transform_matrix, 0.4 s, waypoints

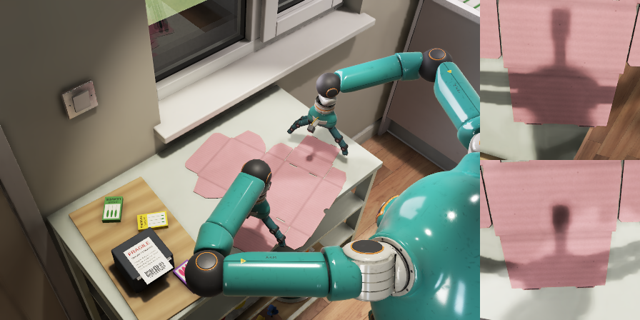R 536 -159 44, 0 0 -100, 96 29 0, 126, tips 0 -94 132, 12 94 134, -12 94 134. L 424 224 46, 0 1 -100, -96 -28 0, 126, tips 0 94 132, 12 -95 134, -12 -95 134. Base. Camera -142 800 1242, 49 -45 -75, -66 -75 2
right matrix: -0.289 0.957 0.002 0.536 0.957 0.289 0.000 -0.159 0.000 0.002 -1.000 0.044; gripper: 0.126; thumb: 0.000 -0.094 0.132; index: 0.012 0.094 0.134; middle: -0.012 0.094 0.134
left matrix: 0.282 -0.960 -0.004 0.424 -0.959 -0.282 0.008 0.224 -0.009 0.001 -1.000 0.046; gripper: 0.126; thumb: 0.000 0.094 0.132; index: 0.012 -0.095 0.134; middle: -0.012 -0.095 0.134
base: 0.000 0.000 0.000

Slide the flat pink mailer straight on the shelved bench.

right matrix: -0.292 0.957 0.002 0.532 0.957 0.292 0.000 -0.162 0.000 0.001 -1.000 0.004; thumb: 0.000 -0.089 0.136; index: 0.012 0.088 0.137; middle: -0.012 0.088 0.137
left matrix: 0.282 -0.959 -0.002 0.419 -0.959 -0.282 0.007 0.220 -0.007 0.000 -1.000 0.008; thumb: 0.000 0.091 0.135; index: 0.012 -0.092 0.135; middle: -0.012 -0.092 0.135
